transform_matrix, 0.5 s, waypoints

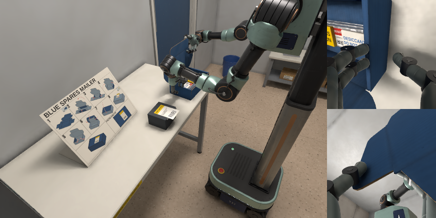R 565 -77 248, -10 99 7, -56 0 -83, 42, tips 0 -30 145, 12 29 147, -12 29 147. L 490 146 80, 3 -45 -89, 2 89 -45, 33, tips 0 25 146, 12 -26 147, -12 -25 147. Base. Camera -32 981 750, 47 -60 -64, -82 -57 -6
right matrix: 0.823 -0.560 -0.099 0.565 0.121 0.002 0.993 -0.077 -0.556 -0.828 0.069 0.248; gripper: 0.042; thumb: 0.000 -0.030 0.145; index: 0.012 0.029 0.147; middle: -0.012 0.029 0.147
left matrix: -0.999 0.016 0.029 0.490 0.001 0.895 -0.446 0.146 -0.033 -0.446 -0.894 0.080; gripper: 0.033; thumb: 0.000 0.025 0.146; index: 0.012 -0.026 0.147; middle: -0.012 -0.025 0.147
base: 0.000 0.000 0.000

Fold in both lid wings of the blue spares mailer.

right matrix: 0.967 -0.229 -0.113 0.550 0.118 0.004 0.993 -0.078 -0.227 -0.973 0.031 0.240
left matrix: -0.999 0.018 0.032 0.489 0.002 0.898 -0.440 0.145 -0.037 -0.440 -0.897 0.075; gripper: 0.031; index: 0.012 -0.022 0.146; middle: -0.012 -0.024 0.146
